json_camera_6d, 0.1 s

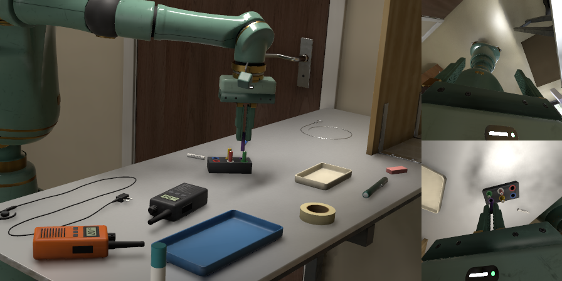R 69 -13 1469, -6 96 29, -99 -3 -11, 7. L -201 -352 1810, -5 96 28, 10 29 -95, 110. Camera 473, 5 -96 -28
{"right": {"position": [0.069, -0.013, 1.469], "rotation": [0.099, 0.292, -0.951, -0.993, -0.027, -0.112], "gripper": 0.007}, "left": {"position": [-0.201, -0.352, 1.810], "rotation": [0.994, 0.023, 0.107, 0.096, 0.285, -0.954], "gripper": 0.110}}

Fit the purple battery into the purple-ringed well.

{"right": {"position": [0.070, -0.003, 1.472], "rotation": [0.099, 0.291, -0.952, -0.994, -0.023, -0.111], "gripper": 0.006}, "left": {"position": [-0.201, -0.353, 1.810], "rotation": [0.994, 0.022, 0.107, 0.096, 0.285, -0.954], "gripper": 0.110}}
